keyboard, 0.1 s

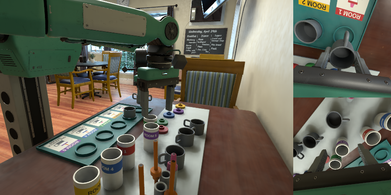R 35 168 447, 0 100 1, -82 1 -57, 77. L -17 244 814, 1 100 0, 33 0 94, 56. Base. Camera 326, 1 28 96, 100 -2 0

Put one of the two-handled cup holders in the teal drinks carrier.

L> a4 f6 w2 e1 x8
